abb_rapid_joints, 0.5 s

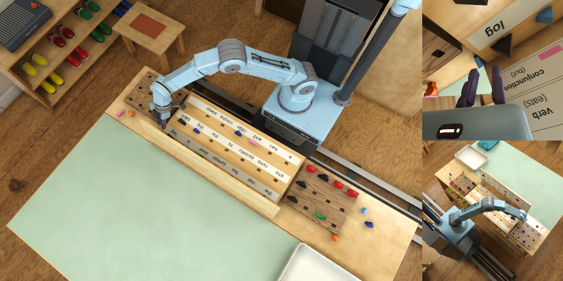R joints 42 45 -9 85 31 56 -76, 542 -405 62, 45 14 -88, 23 93 27, 25. Torso joints 391. Base. Camera 863 173 1342, -27 -26 -93, -57 82 -6
MoveAbsJ [42.1,44.5,-9.1,85.1,30.9,55.8,-76.4], vmax, fine, tool0;
g_MoveTo 25.1;
Set_torso [390.6];
Set_base [0.0,0.0,0.0];

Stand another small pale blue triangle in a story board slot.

MoveAbsJ [46.0,49.2,-5.1,79.0,32.4,54.1,-85.2], vmax, fine, tool0;
g_MoveTo 25.7;
Set_base [0.1,-0.2,0.0];
